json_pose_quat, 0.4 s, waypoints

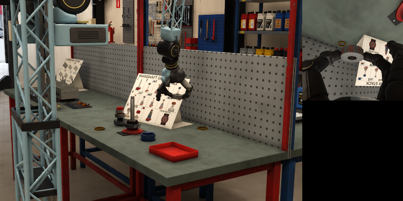R 632 165 208, 36 32 -88, -64 77 2, 50, tips 0 -39 165, 30 94 176, 0 34 165, -30 95 176. Camera -356 -1657 544, 41 89 -17, 91 -42 1
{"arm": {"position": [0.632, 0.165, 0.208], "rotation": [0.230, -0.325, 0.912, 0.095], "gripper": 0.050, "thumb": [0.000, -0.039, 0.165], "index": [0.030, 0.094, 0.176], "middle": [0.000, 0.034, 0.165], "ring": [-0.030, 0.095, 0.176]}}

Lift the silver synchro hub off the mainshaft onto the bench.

{"arm": {"position": [0.644, 0.156, 0.074], "rotation": [0.230, -0.325, 0.912, 0.099], "gripper": 0.035, "thumb": [0.000, -0.015, 0.156], "middle": [0.000, 0.001, 0.148], "ring": [-0.030, 0.094, 0.176]}}
